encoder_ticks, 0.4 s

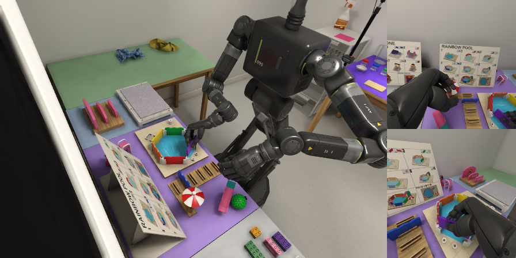R joints 26 3 -59 98 -25 -100 116, 456 7 114, 45 24 -86, 57 -82 7, 2, tips 16 39 125, 21 56 126, 4 55 126, -12 53 122, -27 54 109. L joints 42 69 -48 115 58 -42 76, 488 243 263, 16 -62 -76, -97 -26 0, 18, tips 15 -30 125, 21 -63 125, 4 -63 126, -12 -63 122, -27 -65 109. Torso joints 381. Base. Camera 884 550 884, -45 -56 -70, -82 56 8
2346,2086,1371,3166,1759,914,3373,2,16,39,125,21,56,126,4,55,126,-12,53,122,-27,54,109,2528,2838,1499,3361,2708,1565,2907,18,15,-30,125,21,-63,125,4,-63,126,-12,-63,122,-27,-65,109,381,0,0,2048

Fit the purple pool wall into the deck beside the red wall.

2342,2079,1355,3138,1732,924,3393,0,15,47,122,21,51,124,4,52,125,-12,51,122,-27,55,109,2528,2838,1499,3361,2708,1564,2907,17,15,-30,125,21,-63,125,4,-63,126,-12,-64,122,-27,-65,109,381,0,0,2048
